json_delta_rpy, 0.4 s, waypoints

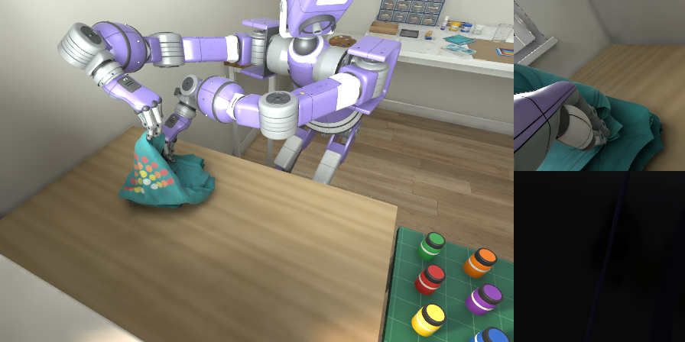R 587 -131 1010, -2 9 -100, -25 96 9, 0, tips 14 33 124, 21 48 125, 5 49 127, -13 48 122. L 519 -224 839, 14 -4 -99, -99 3 -14, 0, tips 13 -44 124, 21 -49 125, 5 -54 125, -13 -47 122. Base. Camera 897 420 1404, -58 -45 -67, -61 79 -1

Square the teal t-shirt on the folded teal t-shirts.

{"right": {"position": {"x": 0.2, "y": -0.1, "z": 0.0}, "thumb": {"thumb_x": 5.2, "thumb_y": 35.4, "thumb_z": -16.7}, "index": {"index_x": -2.9, "index_y": -18.7, "index_z": -9.8}, "middle": {"middle_x": -0.3, "middle_y": -12.8, "middle_z": -6.9}, "ring": {"ring_x": 0.1, "ring_y": 0.1, "ring_z": -0.2}}, "left": {"position": {"x": 0.5, "y": -5.5, "z": 6.0}, "rotation": {"roll": -1.6, "pitch": -2.1, "yaw": 0.7}, "grip": 0.01, "thumb": {"thumb_x": 6.8, "thumb_y": -32.0, "thumb_z": -17.3}, "index": {"index_x": -2.3, "index_y": 20.0, "index_z": -9.7}, "middle": {"middle_x": 0.3, "middle_y": 9.6, "middle_z": -4.5}, "ring": {"ring_x": 0.0, "ring_y": -0.7, "ring_z": 0.0}}, "base": {"forward": 0.1, "left": 0.2, "turn_left": 0.0}}
